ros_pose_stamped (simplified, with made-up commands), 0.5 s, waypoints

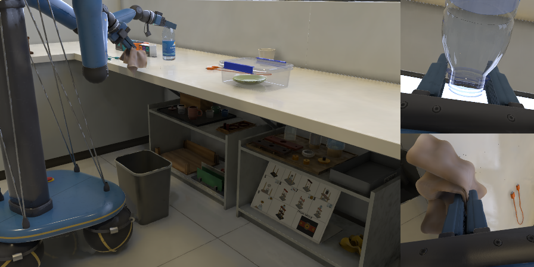R 454 -92 863, 63 -23 -74, 70 -26 67, 8. L 866 -30 936, 84 -42 -34, 44 90 0, 55. Base. Camera -976 -1330 1091, 81 49 -33, 52 -86 0
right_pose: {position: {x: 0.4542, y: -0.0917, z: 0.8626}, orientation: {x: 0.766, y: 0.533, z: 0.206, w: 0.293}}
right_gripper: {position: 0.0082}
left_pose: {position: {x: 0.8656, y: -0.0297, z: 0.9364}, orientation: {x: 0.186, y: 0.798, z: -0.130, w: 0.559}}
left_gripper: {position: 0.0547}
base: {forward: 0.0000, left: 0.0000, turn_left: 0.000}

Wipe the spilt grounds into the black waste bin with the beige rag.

right_pose: {position: {x: 0.4542, y: -0.0917, z: 0.8628}, orientation: {x: 0.766, y: 0.533, z: 0.207, w: 0.294}}
right_gripper: {position: 0.0041}
left_pose: {position: {x: 0.8655, y: -0.0297, z: 0.9367}, orientation: {x: 0.187, y: 0.797, z: -0.130, w: 0.559}}
left_gripper: {position: 0.0518}
base: {forward: 0.0000, left: 0.0002, turn_left: 0.000}
